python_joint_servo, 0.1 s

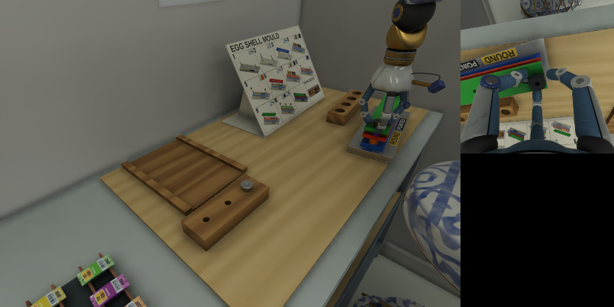R joints 2 16 -27 132 13 34 -91, 354 -146 106, 0 0 -100, 61 79 0, 36, tips 0 -26 146, 23 13 147, -23 13 147. Torso joints 550. Base. Camera 203 545 425, 60 -58 -55, -72 -69 -5
arm.servo_j([0.029, 0.283, -0.476, 2.303, 0.230, 0.599, -1.593])
arm.gripper.move(0.036)
arm.move_thumb(0.000, -0.026, 0.146)
arm.move_index(0.023, 0.013, 0.147)
arm.move_middle(-0.023, 0.013, 0.147)
torso.move(0.550)
base.move(0.000, 0.000, 0.000)

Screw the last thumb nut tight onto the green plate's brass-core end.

arm.servo_j([0.107, 0.272, -0.388, 2.302, 0.181, 0.595, -1.996])
arm.move_thumb(0.000, -0.025, 0.146)
arm.move_index(0.023, 0.014, 0.147)
arm.move_middle(-0.022, 0.013, 0.147)
